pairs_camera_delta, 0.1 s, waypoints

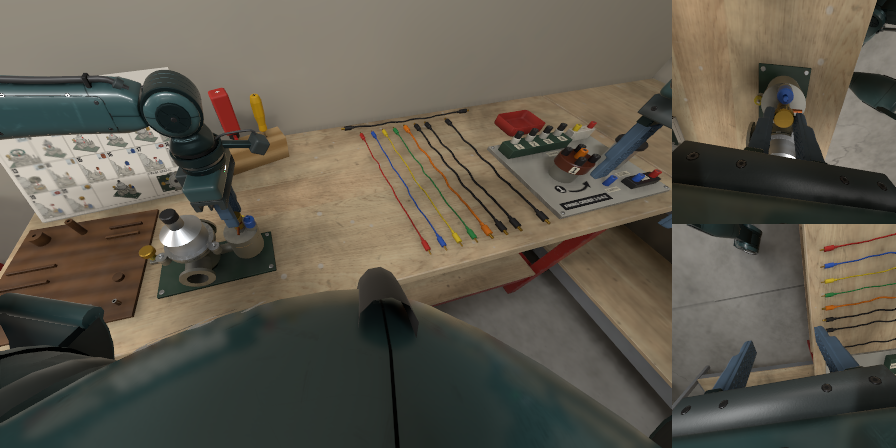R 364 -40 300, 0 61 79, -32 -75 58, 75. L -194 -19 469, 2 61 80, 13 79 -60, 25. Base. Head 8 53. Camera 1317, 0 -60 -80

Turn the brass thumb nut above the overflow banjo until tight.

R: position x=+0 y=+0 z=+1 rotation rx=+0.2 ry=+0.6 rz=-0.3 | L: position x=+0 y=+0 z=+0 rotation rx=+0.6 ry=+20.8 rz=+27.4 grip=-25 | base forward=+0 left=+0 turn_left=+0.0 | head pan=-0.2 tilt=+0.0
